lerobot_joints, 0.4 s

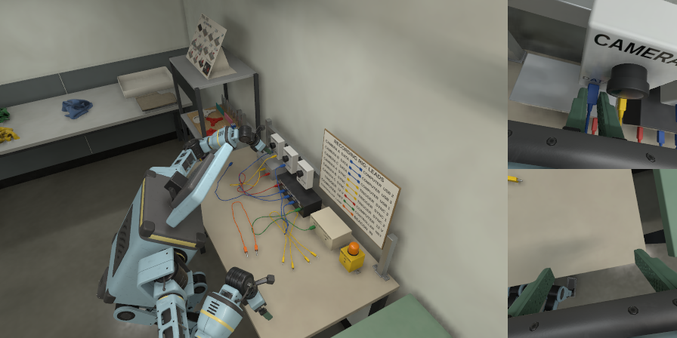R joints 139 92 -82 137 97 -89 31, 383 -372 149, 33 9 -94, 26 -97 0, 110. L joints 109 70 -57 94 63 -77 36, 627 504 171, 63 15 -76, 25 -97 2, 15. Torso joints 307. Base. Camera 270 -1029 1310, 13 77 -63, 98 -21 -4
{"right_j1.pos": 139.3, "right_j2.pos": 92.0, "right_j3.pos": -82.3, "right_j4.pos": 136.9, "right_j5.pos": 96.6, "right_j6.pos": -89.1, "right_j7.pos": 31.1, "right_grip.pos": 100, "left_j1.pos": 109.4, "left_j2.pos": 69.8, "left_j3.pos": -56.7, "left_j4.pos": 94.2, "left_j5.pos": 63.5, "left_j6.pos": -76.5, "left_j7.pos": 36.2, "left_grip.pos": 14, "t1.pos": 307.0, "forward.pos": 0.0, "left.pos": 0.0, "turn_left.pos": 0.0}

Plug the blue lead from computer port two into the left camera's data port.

{"right_j1.pos": 139.1, "right_j2.pos": 91.5, "right_j3.pos": -82.4, "right_j4.pos": 136.6, "right_j5.pos": 96.4, "right_j6.pos": -89.1, "right_j7.pos": 31.2, "right_grip.pos": 100, "left_j1.pos": 109.1, "left_j2.pos": 69.2, "left_j3.pos": -56.8, "left_j4.pos": 92.8, "left_j5.pos": 62.7, "left_j6.pos": -74.9, "left_j7.pos": 35.4, "left_grip.pos": 0, "t1.pos": 307.0, "forward.pos": 0.1, "left.pos": 0.0, "turn_left.pos": 0.0}
